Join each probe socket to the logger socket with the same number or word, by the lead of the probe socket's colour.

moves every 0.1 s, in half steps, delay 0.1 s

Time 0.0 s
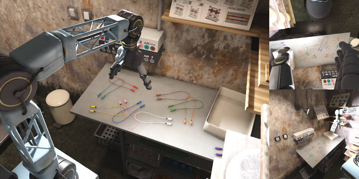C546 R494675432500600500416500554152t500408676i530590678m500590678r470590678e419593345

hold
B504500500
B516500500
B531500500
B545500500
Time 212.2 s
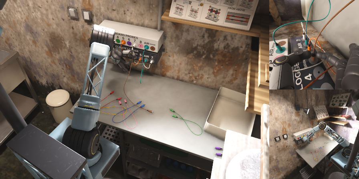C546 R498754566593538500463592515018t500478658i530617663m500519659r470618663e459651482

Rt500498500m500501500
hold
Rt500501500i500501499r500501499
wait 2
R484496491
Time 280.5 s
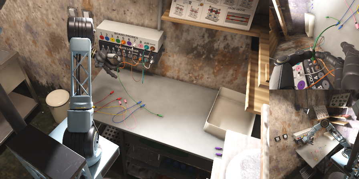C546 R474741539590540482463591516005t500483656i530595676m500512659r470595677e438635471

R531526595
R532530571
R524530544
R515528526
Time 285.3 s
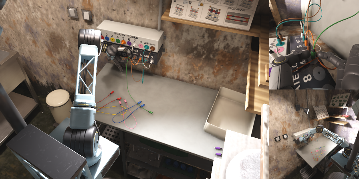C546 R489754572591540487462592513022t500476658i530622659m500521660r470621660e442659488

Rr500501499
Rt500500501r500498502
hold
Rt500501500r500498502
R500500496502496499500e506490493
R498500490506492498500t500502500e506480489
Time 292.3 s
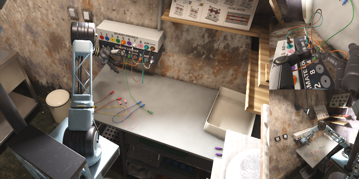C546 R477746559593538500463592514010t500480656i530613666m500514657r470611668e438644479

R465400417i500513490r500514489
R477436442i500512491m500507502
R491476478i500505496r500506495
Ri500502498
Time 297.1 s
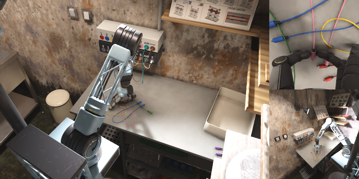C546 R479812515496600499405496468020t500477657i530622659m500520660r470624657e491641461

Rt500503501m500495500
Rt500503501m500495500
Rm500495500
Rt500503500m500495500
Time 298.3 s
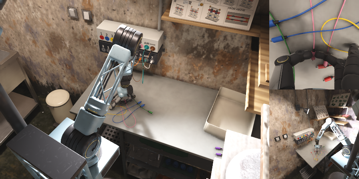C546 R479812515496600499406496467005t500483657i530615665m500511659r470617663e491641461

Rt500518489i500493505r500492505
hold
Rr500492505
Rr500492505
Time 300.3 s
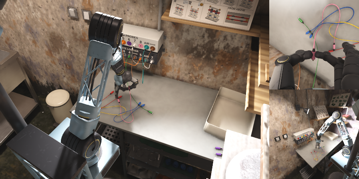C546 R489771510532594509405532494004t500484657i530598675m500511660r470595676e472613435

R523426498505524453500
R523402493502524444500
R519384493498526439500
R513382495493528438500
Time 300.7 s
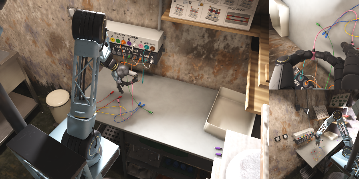C546 R495753508563578504422562510004t500484657i530595676m500511660r470594676e457608434

R508382499490528442500
R506384498486528443500
R501372497488524453500
R500350500492516473500
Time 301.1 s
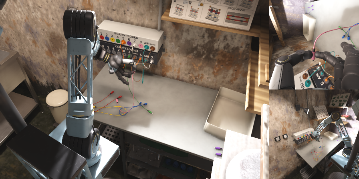C546 R498728507587547486455588516004t500484657i530595676m500511660r470594676e448609438

R499324498
R502300493
R500288496
R501322497
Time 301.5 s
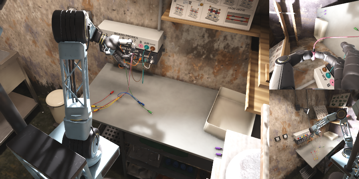C546 R498690507589541482461591516004t500484657i530595676m500511660r470594676e443602424

R501402497
hold
hold
R501502502
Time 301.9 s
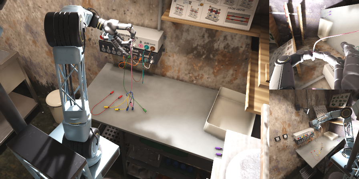C546 R498672507589541481462591516004t500484657i530595676m500511660r470594676e441598413

hold
hold
hold
hold
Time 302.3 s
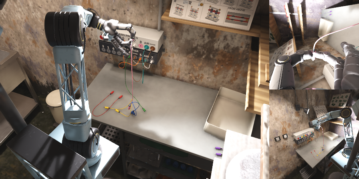C546 R498672507590540481462591516004t500484657i530595676m500511660r470594676e441599414

hold
hold
hold
hold
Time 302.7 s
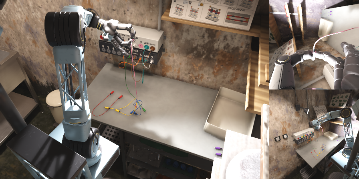C546 R498672507590540481462591516004t500484657i530595676m500511660r470594676e441599414

hold
hold
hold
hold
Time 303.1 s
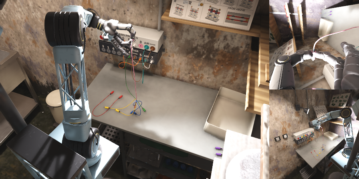C546 R498672507590540481462591516004t500484657i530595676m500511660r470594676e441599414

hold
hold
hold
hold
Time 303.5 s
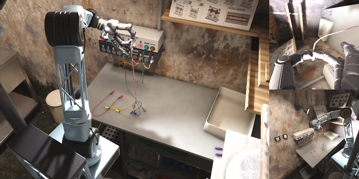C546 R498672507590540481462591516004t500484657i530595676m500511660r470594676e441599414

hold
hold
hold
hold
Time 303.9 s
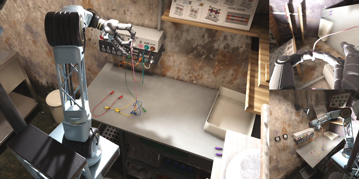C546 R498672507590540481462591516004t500484657i530595676m500511660r470594676e441599414

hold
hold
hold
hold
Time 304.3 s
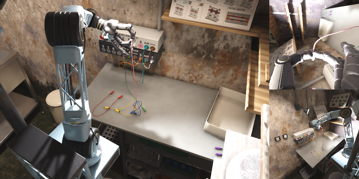C546 R498672507590540481462591516004t500484657i530595676m500511660r470594676e441599414

R500432500504500499500
R499364498506500498500
R500328494507500497500
R502342495507500495500
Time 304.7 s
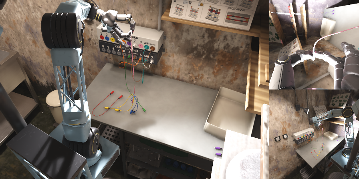C546 R498654507590540482463591518004t500484657i530595676m500511660r470594676e441597409

R503400501
hold
R500494500
hold
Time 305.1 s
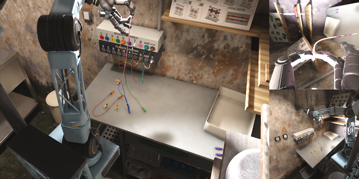C546 R498637507590539483464591521004t500484657i530595676m500511660r470594676e440596404

R500500500
hold
hold
hold
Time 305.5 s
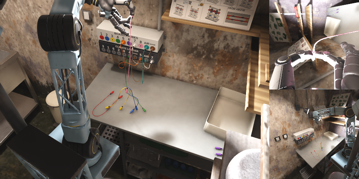C546 R498637507591539483465591521004t500484657i530595676m500511660r470594676e440596404

hold
hold
hold
hold
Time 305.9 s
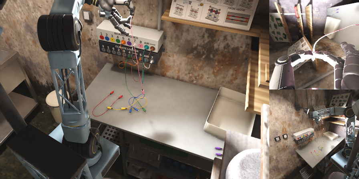C546 R498637507591539483465591520004t500484657i530595676m500511660r470594676e440596404

hold
hold
hold
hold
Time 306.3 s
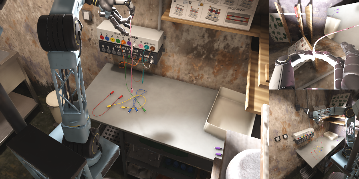C546 R498637507591539483465591520004t500484657i530595676m500511660r470594676e440596404

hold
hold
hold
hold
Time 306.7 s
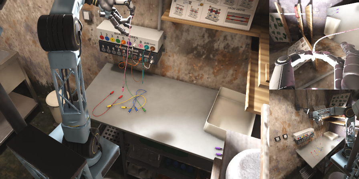C546 R498637507591539483465591520004t500484657i530595676m500511660r470594676e440596404

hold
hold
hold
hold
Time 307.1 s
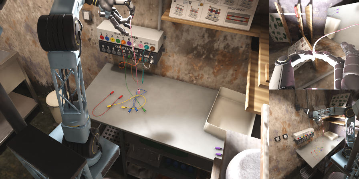C546 R498637507591539483465591520004t500484657i530595676m500511660r470594676e440596404

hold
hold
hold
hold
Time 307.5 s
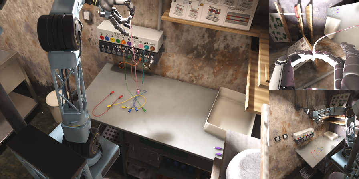C546 R498637507591539483465591520004t500484657i530595676m500511660r470594676e440596404

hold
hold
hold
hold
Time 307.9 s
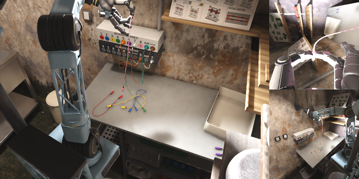C546 R498637507591539483465591520004t500484657i530595676m500511660r470594676e440596404

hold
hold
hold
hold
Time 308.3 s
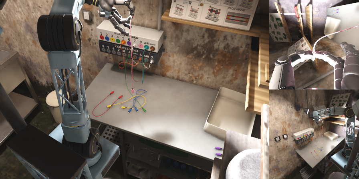C546 R498637507591539483465591520004t500484657i530595676m500511660r470594676e440596404

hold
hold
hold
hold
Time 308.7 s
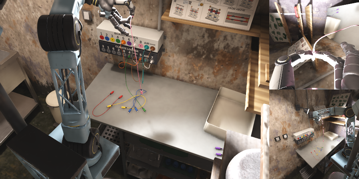C546 R498637507591539483465591520004t500484657i530595676m500511660r470594676e440596404

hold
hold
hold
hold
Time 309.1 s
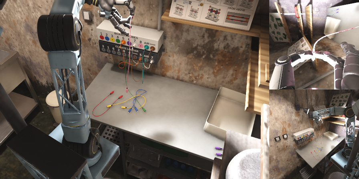C546 R498637507591539483465591520004t500484657i530595676m500511660r470594676e440596404

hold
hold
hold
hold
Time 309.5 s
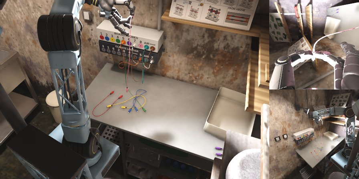C546 R498637507591539483465591520004t500484657i530595676m500511660r470594676e440596404

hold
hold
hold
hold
